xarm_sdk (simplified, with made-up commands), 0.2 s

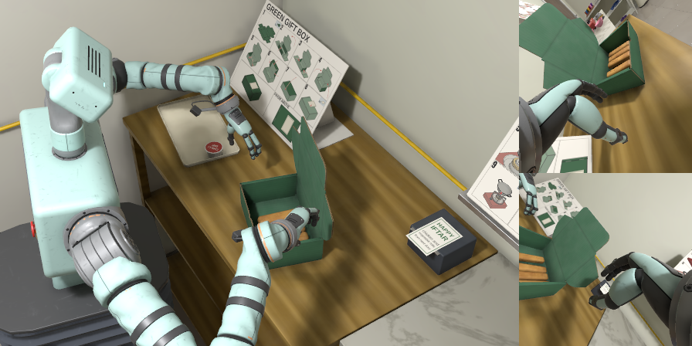R 462 -193 236, 35 24 -91, 75 51 42, 40, tips 12 13 105, 18 65 105, 4 66 105. L 461 248 106, 5 0 -100, -49 87 -3, 70, tips 12 2 104, 18 -81 105, 4 -81 105. Base. Camera 65 -1131 1372, 22 69 -69, 95 -32 -2
right.set_servo_cartesian([461.8, -192.6, 235.5, 154.9, 0.3, 124.4])
right.set_gripper_position(425)
right.move_thumb(12.2, 13.0, 104.6)
right.move_index(17.5, 65.5, 105.3)
right.move_middle(3.8, 66.2, 105.2)
left.set_servo_cartesian([460.6, 248.1, 106.5, -178.4, 2.5, -150.5])
left.set_gripper_position(743)
left.move_thumb(12.3, 2.2, 104.2)
left.move_index(18.3, -81.2, 105.2)
left.move_middle(3.6, -80.6, 105.0)
base.move(0.0, 0.0, 0.0)

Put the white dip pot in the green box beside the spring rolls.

right.set_servo_cartesian([461.8, -192.3, 235.9, 155.0, 0.4, 124.3])
right.set_gripper_position(424)
right.move_thumb(12.3, 13.1, 104.6)
right.move_index(17.6, 65.9, 105.3)
right.move_middle(3.8, 65.9, 105.2)
left.set_servo_cartesian([440.1, 296.1, 94.4, -178.7, 1.6, -144.3])
left.move_thumb(12.4, 2.1, 104.1)
left.move_index(18.2, -80.9, 104.9)
left.move_middle(3.6, -80.8, 105.0)
base.move(0.0, -0.1, 0.0)
